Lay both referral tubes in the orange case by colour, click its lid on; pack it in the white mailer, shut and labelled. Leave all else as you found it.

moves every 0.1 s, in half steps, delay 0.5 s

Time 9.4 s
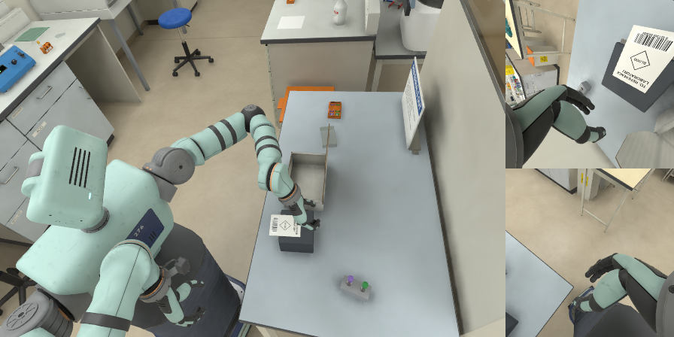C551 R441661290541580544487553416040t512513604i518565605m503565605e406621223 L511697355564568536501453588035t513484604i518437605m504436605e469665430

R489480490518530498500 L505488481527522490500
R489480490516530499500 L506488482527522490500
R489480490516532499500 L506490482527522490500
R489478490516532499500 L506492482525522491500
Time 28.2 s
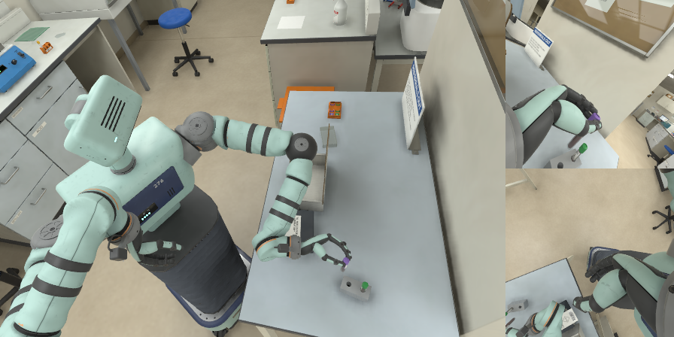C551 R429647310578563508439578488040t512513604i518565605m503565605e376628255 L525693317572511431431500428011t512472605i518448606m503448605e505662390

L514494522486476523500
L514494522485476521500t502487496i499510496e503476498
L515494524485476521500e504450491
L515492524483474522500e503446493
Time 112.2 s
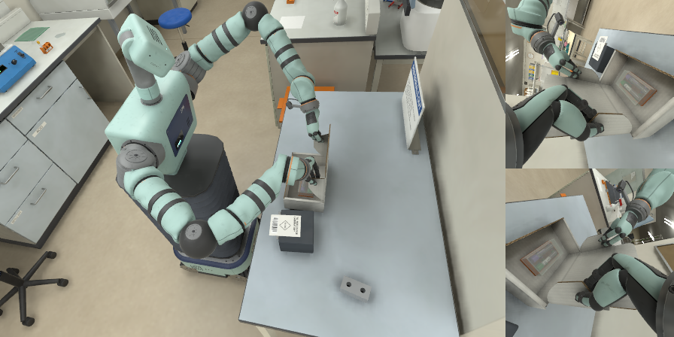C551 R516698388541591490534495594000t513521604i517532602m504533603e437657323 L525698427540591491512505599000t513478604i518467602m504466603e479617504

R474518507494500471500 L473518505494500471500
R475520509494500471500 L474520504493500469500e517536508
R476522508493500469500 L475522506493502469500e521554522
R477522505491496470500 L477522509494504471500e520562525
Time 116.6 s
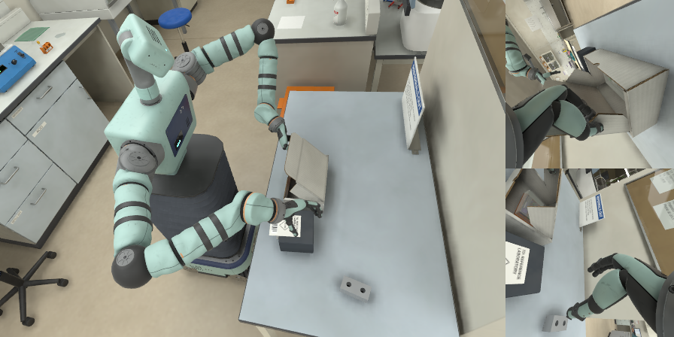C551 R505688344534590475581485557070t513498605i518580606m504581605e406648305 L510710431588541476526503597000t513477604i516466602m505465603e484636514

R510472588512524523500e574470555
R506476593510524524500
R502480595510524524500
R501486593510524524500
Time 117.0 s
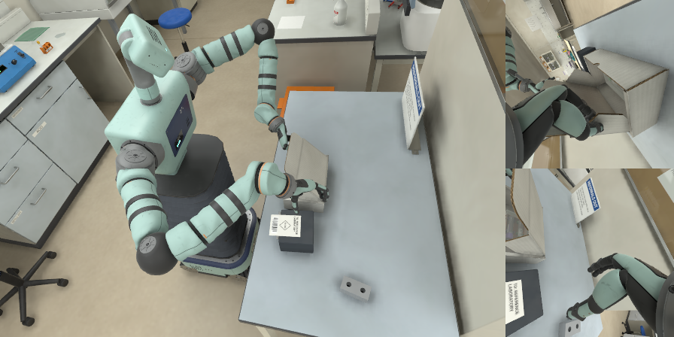C551 R508681357514597481592494539070t513498605i518580606m504581605e420646311 L510710431588541476526503597000t513477604i516466602m505465603e484636514

R498492593509524525500
R495498590507524526500
R492506585506524525500
R492512578506524525500
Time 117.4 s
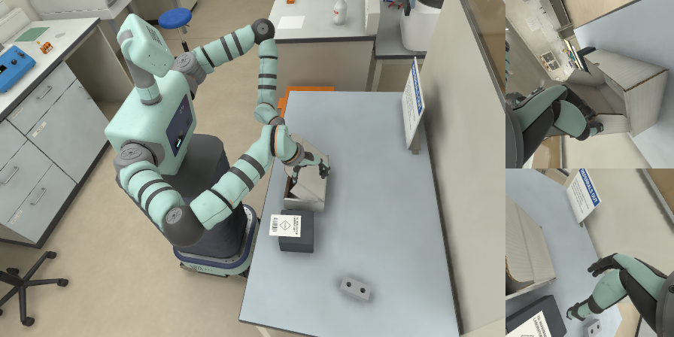C551 R510676376492599490597510522070t513498605i518580606m504581605e436638323 L510710431588541475526503597000t513477604i516466602m505465604e484636514

R490518572504526526500
R487524567502524527500
R486532558501522525500
R487538543501520521500
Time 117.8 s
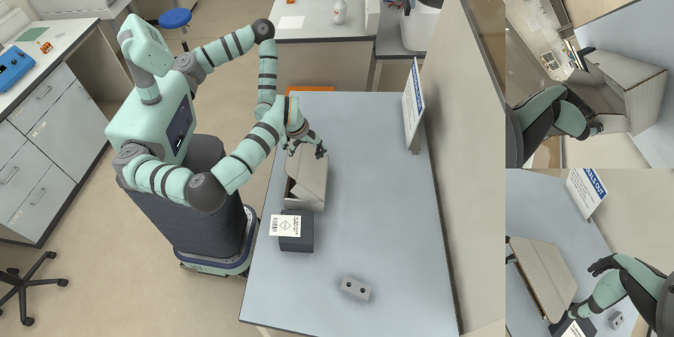C551 R509676397471596499596529504070t513498605i518580606m504581605e448632339 L510710431588541475526503597000t513477604i516466602m505465604e484636514

R490540525501514513500
R495536510500506507500
R498520501
hold
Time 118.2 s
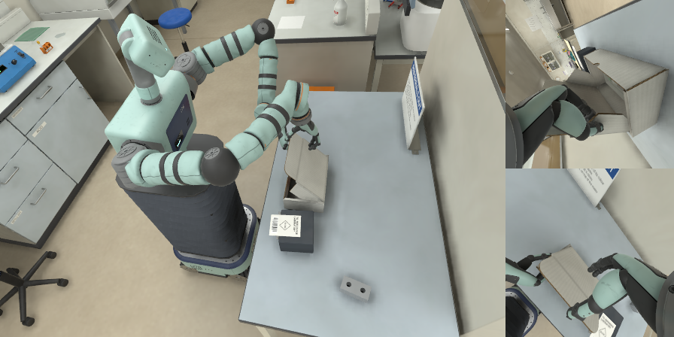C551 R506681413453588508587548488070t513498605i518580606m504581605e455630355 L510710432588541475526503597000t513477604i516466602m505465604e484636514

R497496499502500499500
hold
R496500498 Lt501493498i500504498
R498512497 Lt500498500i500501500m500501500
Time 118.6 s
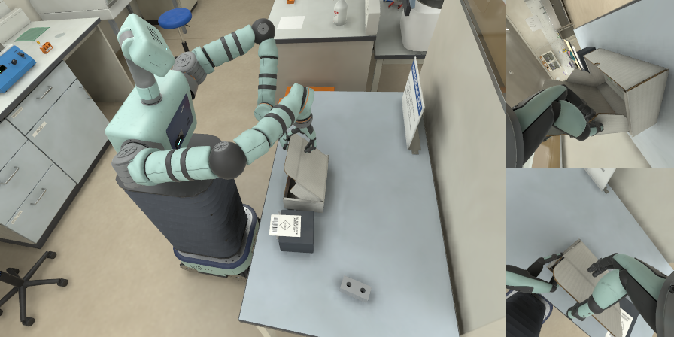C551 R505689418445583513581556480070t513498605i518580606m504581605e458634362 L510710432588541475526503597000t513477604i516466602m505465604e484636514

R498520497501502502500 L499498503t500501500i500499500m500499500
R498518497 Lt500501500i500498500m500498500
R498512497 L498496504t501502500i500495501m500498500
L489492505t501503500i500497500m501497500
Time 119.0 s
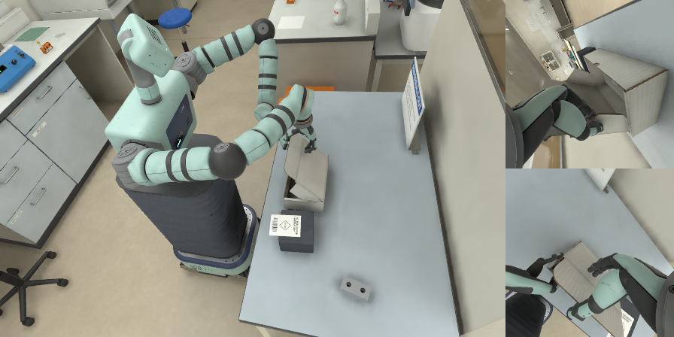C551 R505689418446583513581556481070t513498605i518580606m504581605e459635362 L510710432588541475526503597000t513477604i516466602m505465604e484636514

R497500499 L477488505t500506500i500489501m501493499
L463480509t500510500i500483502m501478502
L454474521t500508500i501480502m500483501
L462476549t500504500i501484502m499485501e473494563
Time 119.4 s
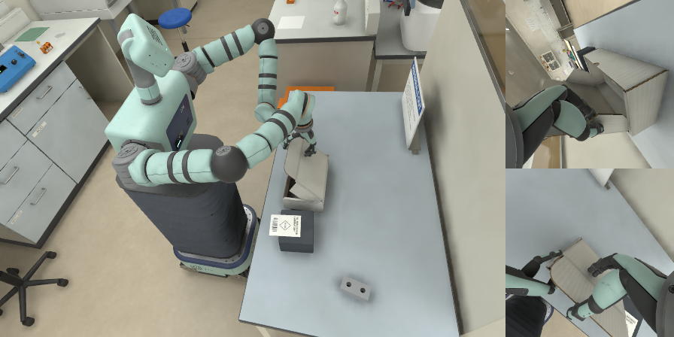C551 R505693418445582514580557480070t513498605i518580606m504581605e459637361 L511710432588541475526503597002t513478604i516464603m505463604e484636514

L488480571500498504500t500499500i501491501m499492500e455500591
L530490575500492514500t500496500i501495500m498495500e450494587
Rm499500501 L569498566500488523500t500496500
L590502548500486531500i500499500
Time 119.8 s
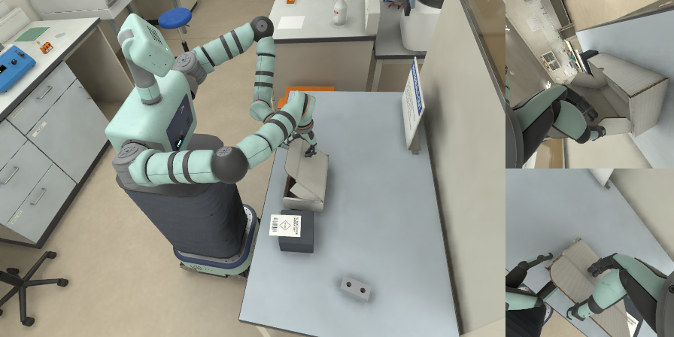C551 R505694418445583514580556480070t513498605i518580606m504580605e459638361 L505707434588541475526503597022t513485604i516452604m506450605e483635516

L598504529499486533500
L598508510500488535500
L596512492500490535500
L593514471500494535500
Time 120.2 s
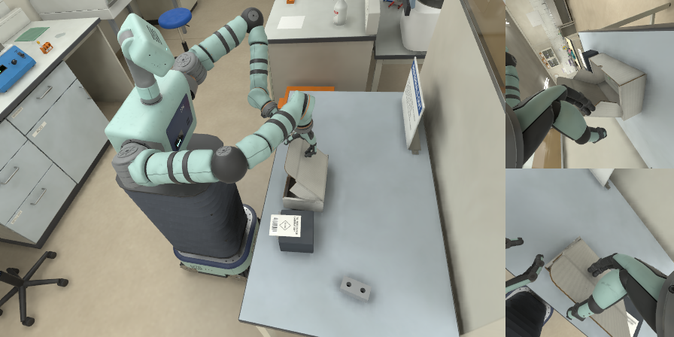C551 R505694418445583514580556480070t513498605i518580606m503581605e459638361 L509705451584550480520506598033t513485604i518439605m504439605e472633536

L585518452503498536500
Rm500500499 L569520434505500535500
L549522420505502535500e547546398
L530526411507506534500
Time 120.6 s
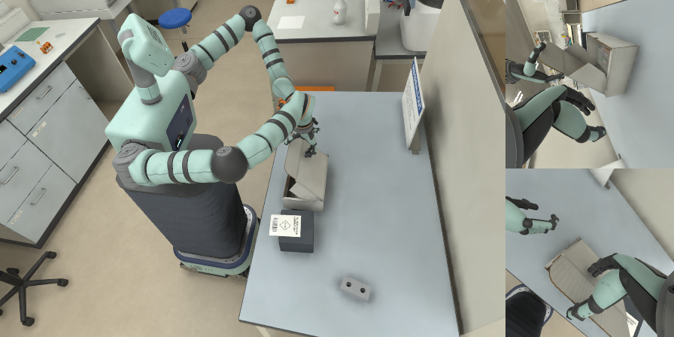C551 R505694418445583514580556480070t513498605i518580606m503581606e459638361 L529708455572568486510509599033t513483604i518439605m504438605e472633535

L509528408509508534500
Rm501500500 L489526406510512531500
L473526411510512531500
L460526419512512530500
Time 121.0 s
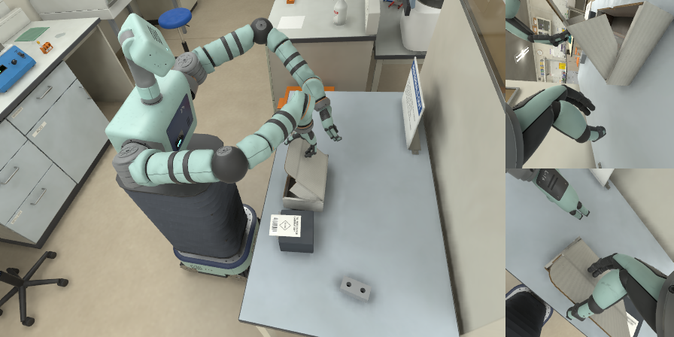C551 R505694418445583514580556480070t513498604i518580606m503581605e459638361 L546713444551585489507509599032t513483604i518439605m504438605e482639520

L453522435510510524500
Rm500500501 L450512465507506515500
L456504490503504508500
L474498500
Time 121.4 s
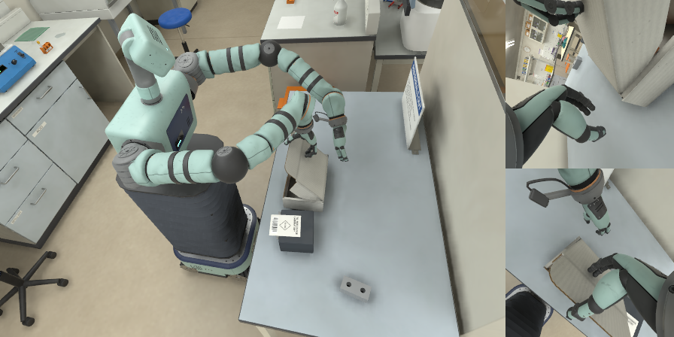C551 R505694418445583514580556480070t513498604i518580606m503581605e459638361 L547721424526596492512505599032t513483604i518439605m504438605e488648496

hold
Rm500499500
hold
R497498499501500502500 L494496501
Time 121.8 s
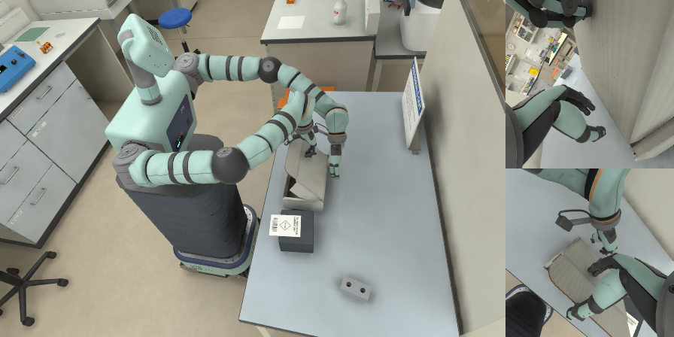C551 R505694417445583514580556480071t513498604i518580606m504581605e459638361 L537725413510599498518500598032t513483604i518439605m504438605e487654479

R497498499 L487496506
R500498500500500504500 L483496506503500501500
R502500499 L486496504
R502500499500500504500
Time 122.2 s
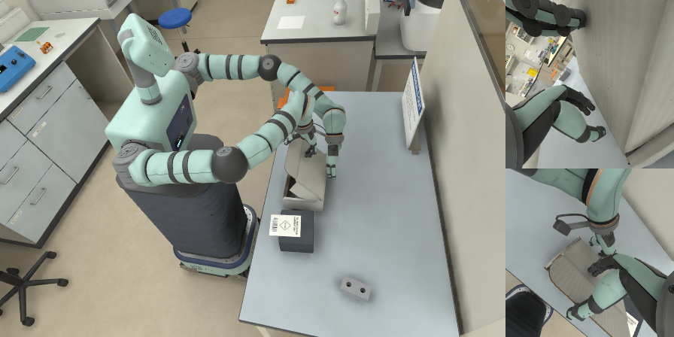C551 R505694418445583514580556480070t513498604i518580606m504581605e459638361 L535725413509600498519501598032t513483604i518439605m504438605e487653480

R502502499500500500500
R499504498500500496500t500502500m499500500
R497504499499500494500t500504501
R497506499499500494500t500505501
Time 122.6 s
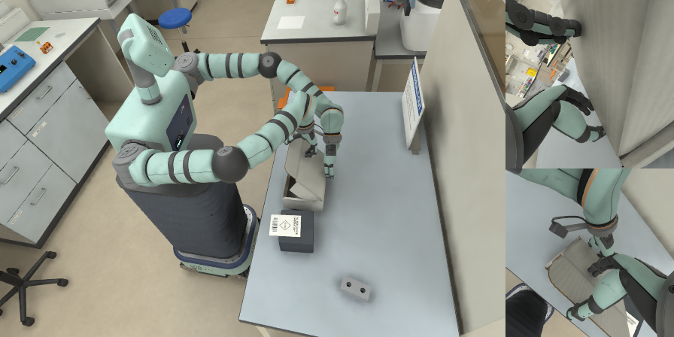C551 R506694418444581514579558481071t513497604i518580606m504581605e459638362 L533725414509600499519500598032t513483604i518439605m504438605e487651482

R496506498499500494500t500506501
R496506498497500492500t500508501
R497506499497502492500t500509502 Li501499500
R497506499497502492500t500510502m501501500
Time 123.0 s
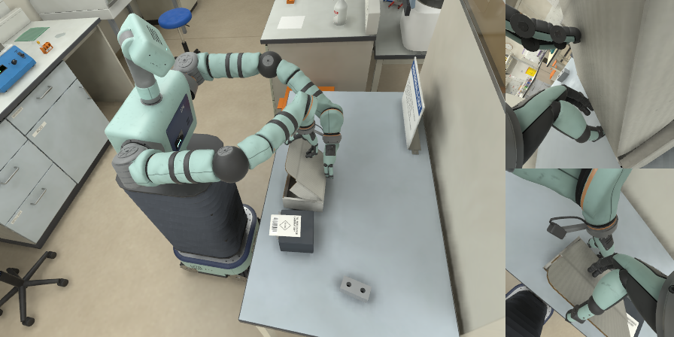C551 R506695418445582514580557481073t513494604i518580606m503580605e459638362 L533725414508600499519500598033t513483604i517439605m504438605e487650482

R499508498498500489500t500511502
R501508497498500489500t501513502 Li501500500
R501508497498500489500t501514502
R501510497497500488500t501516502
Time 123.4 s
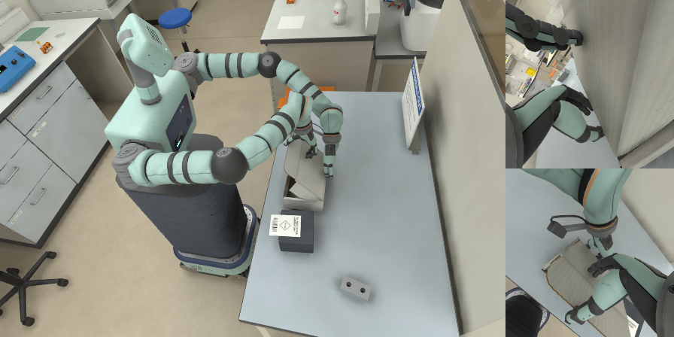C551 R506696418450586513583552479074t512493603i518580606m503580605e459638361 L533725414508600499518500598033t513483604i517438605m504438605e487651482

R502510496496500486500t501517502
R502510496494500487500t500518502
R502510496496502486500t500519502
R504510495495502484500t500519502
